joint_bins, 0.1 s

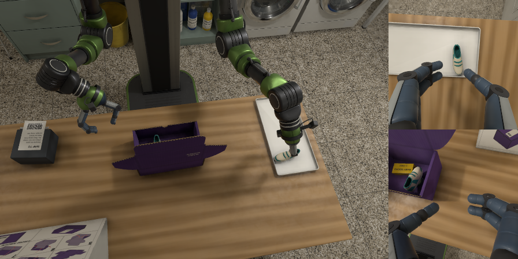R joints 18 3 120 56 -110 67, 532 -228 134, 57 17 -81, 31 -95 2, 48, tips 0 -33 129, 12 32 130, -12 32 131. L joints 12 27 88 -5 -72 157, 672 407 118, 1 34 -94, 100 -4 -1, 40, tips 0 29 145, 12 -28 147, -12 -28 147. Torso joints 653. Base. Camera 973 -38 1010, -41 12 -91, 16 98 6

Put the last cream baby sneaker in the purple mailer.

128 128 128 128 128 128 97 128 128 128 128 128 128 128 128 128 128 128 128 128 128 129 80 128 128 128 128 128 128 128 128 128 128 128 128 128
